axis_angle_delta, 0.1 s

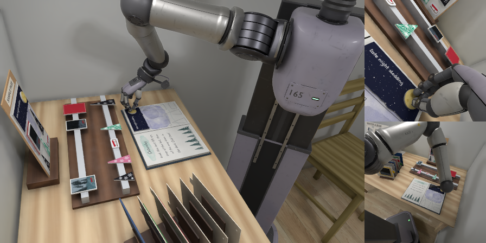R 24 -513 33, 0 0 -100, 67 -74 0, 1, tips 13 33 105, 20 46 106, 5 47 105, -8 34 55. Base. Camera 764 -127 623, -77 -20 -61, -33 94 11

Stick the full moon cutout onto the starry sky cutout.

position: 0.2 -0.1 -0.1; gripper: 0.2; thumb: 0.0 -0.1 0.0; index: 0.0 0.1 -0.1; middle: 0.0 0.0 0.0; ring: 0.0 0.0 0.0
